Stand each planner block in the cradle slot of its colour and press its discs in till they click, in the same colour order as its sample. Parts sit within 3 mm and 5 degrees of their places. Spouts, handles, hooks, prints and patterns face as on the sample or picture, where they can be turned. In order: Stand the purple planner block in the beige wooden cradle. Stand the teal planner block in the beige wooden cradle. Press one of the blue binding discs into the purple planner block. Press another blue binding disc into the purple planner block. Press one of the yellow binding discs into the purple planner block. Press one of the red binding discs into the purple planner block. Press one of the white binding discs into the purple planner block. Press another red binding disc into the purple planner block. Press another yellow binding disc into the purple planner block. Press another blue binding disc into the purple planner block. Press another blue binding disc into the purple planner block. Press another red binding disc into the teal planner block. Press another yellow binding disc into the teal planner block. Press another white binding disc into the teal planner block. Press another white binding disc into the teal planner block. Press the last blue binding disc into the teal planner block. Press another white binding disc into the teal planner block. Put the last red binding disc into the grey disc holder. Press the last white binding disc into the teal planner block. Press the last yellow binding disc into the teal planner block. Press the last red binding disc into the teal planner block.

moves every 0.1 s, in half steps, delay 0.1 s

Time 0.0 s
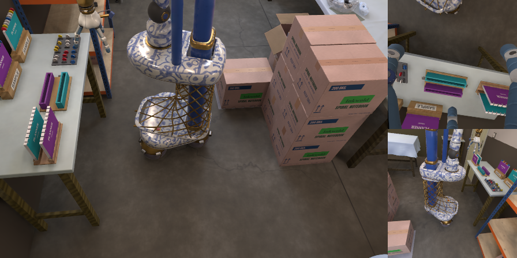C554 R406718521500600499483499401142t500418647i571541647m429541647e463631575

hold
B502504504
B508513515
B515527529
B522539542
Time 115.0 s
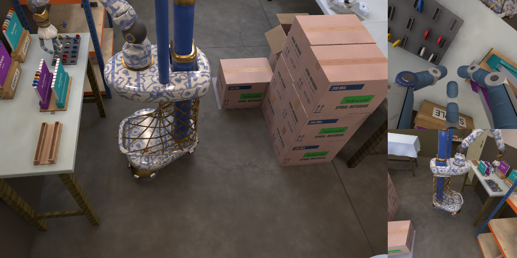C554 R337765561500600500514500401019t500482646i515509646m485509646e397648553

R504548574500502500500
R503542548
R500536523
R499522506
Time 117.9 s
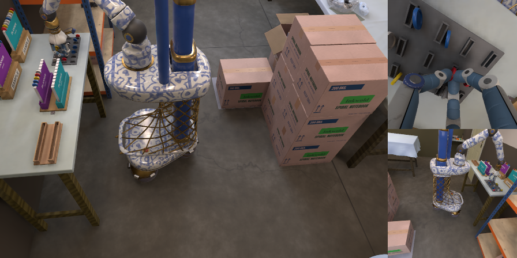C554 R337785577500600500511500401000t500492645i505505644m495505644e387660563

R501438487
R499420469
R496422442
R496432419
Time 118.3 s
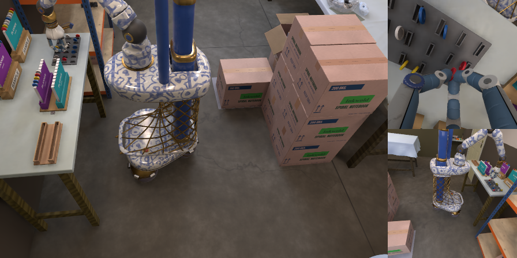C554 R337773574500600500511500401000t500492645i505505644m495506644e393653560

R495440407
R496442406
R495444405500498500500
R493444404
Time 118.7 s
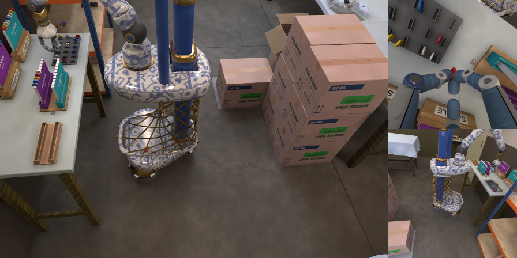C554 R336760556500600500511500401000t500492645i505505644m495506644e399646550

R494448402
R495456400
R494470398
R493482395
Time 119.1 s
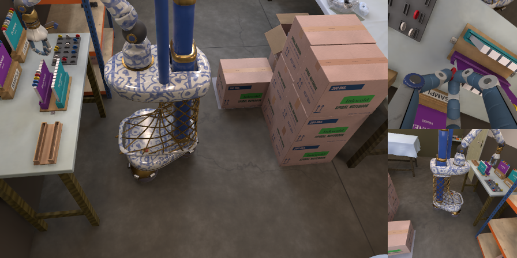C554 R335749535499600500512500401000t500492645i505505644m495506644e403642542

R495490405
R495496424
R497510452500498500500
R498522476
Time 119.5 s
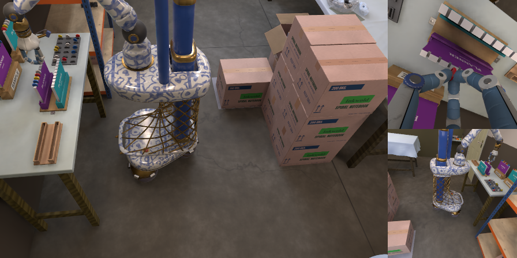C554 R334747516500600500512500401000t500492645i505505644m495506644e402643535

R498518492
R501506498
hold
hold
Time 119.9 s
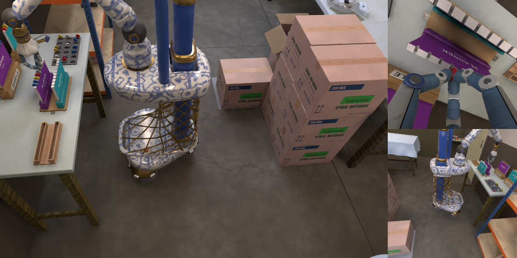C554 R334750513500600500513500401000t500492645i505505644m495506644e400645534

R499502502500496500500
R501504503500492500500
R501510503
R501518503
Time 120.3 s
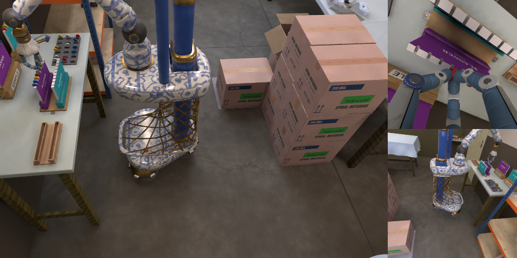C554 R334750513500600500515500401000t500492645i505505644m495506644e400645534

R500522500e493506492
R500522500
R500518500
R500524500
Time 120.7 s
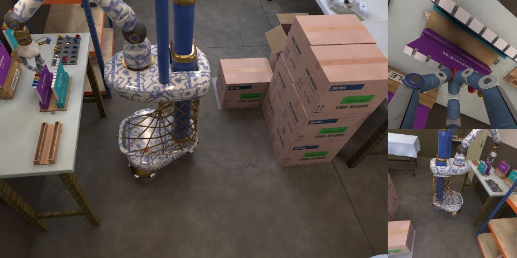C554 R334753513500600500516500401000t500492645i505505644m495506644e399646533

R500524500
Rm530479469
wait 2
R500514500
R500506500t500522486i475483478m524483479
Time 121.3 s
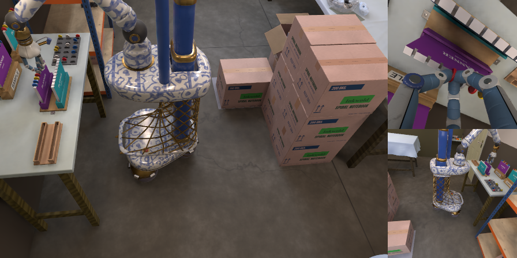C554 R334754513499600500516500401000t500492644i505506644m495506643e399646533

R500504500t500508496i491494494m509494494
Rt500499500i500500501m500500501
Ri501501500m499501500
Rt500499499
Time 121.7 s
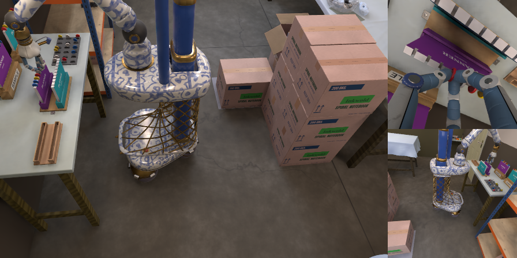C554 R334753513500600500516500401003t500490645i506507645m494507645e399646533

Rt500498500i501501499m499500499
Rt500496500i502501500m498501500
Ri502501500m498501500
Rt500496501
hold
R500500500i502501500m498501500
R500486500t500496501
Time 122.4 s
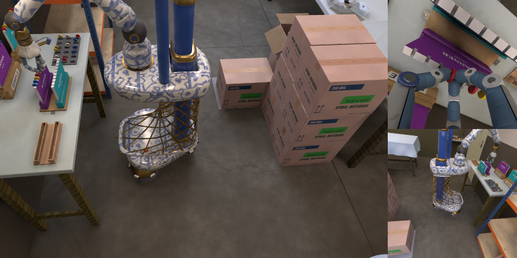C554 R334754513500600500516500401007t500488644i508508644m492508644e399646533

R500472500
R501468503500504500500t500499501i502500501m498501501
R500478504500508500500t500499501i504500502m496500502
R498488503t500499501i505500502m496500502
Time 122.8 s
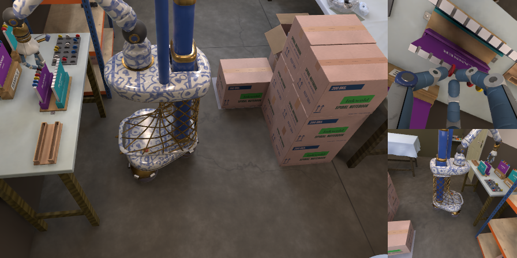C554 R334749513500600500514500401012t500484645i510508644m490509644e401644533

Rt500498501m496500502
Ri503501501
Rt500501501i500499501m500499501
Rt500504501i498498501m503498501
Ri497498500
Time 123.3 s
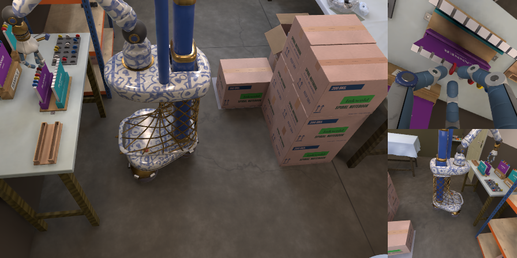C554 R334748514500600500513500401018t500483646i514509646m486508646e401644534

Rt500505500i496498500m504497500
Rt500506500i496498500m505497500
Rt500506500i496498500m505497500
Rt500505500i496497500m505497500
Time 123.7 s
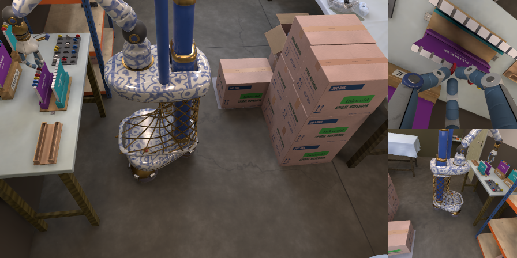C554 R334748514500600500513500401007t500489647i511506647m490506647e401644534

Rt500505500i496497500m505497500
Ri496497500m504498499
R500506500t500504498i496498498m505497497
R500512500t500506497i494497497m507496496
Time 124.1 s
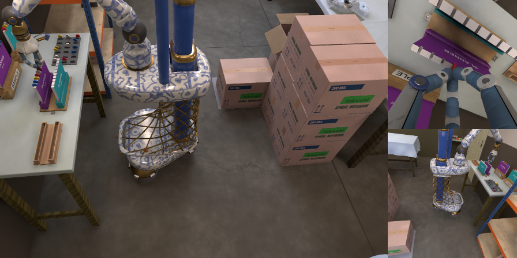C554 R334748514500600500513500401000t500493648i508504648m493504648e401644534

R500512500
R500510500t500506497i494496497m508495496
R502514501
R501518503
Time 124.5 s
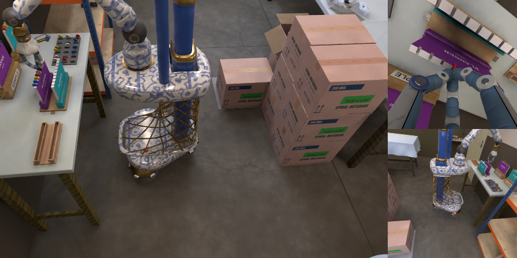C554 R334750513500600500513500401000t500494648i507504647m494504648e400644533

R501524503t500509496i491495495m511494494
R501528503t500508496
hold
hold
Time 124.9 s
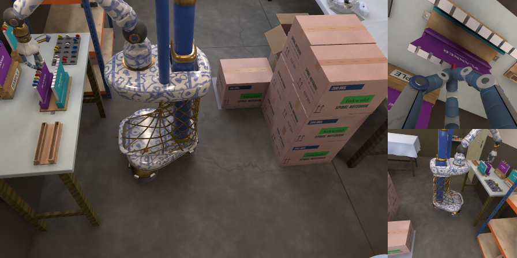C554 R333750513499600500513500401000t500493648i508503647m493503647e400645533

R500514504i491496496m511495495
R501502505t500504497i495498497m506497496
R501498503t500495499i502502499m498502498
R502496501t500489500i507504500m492505499
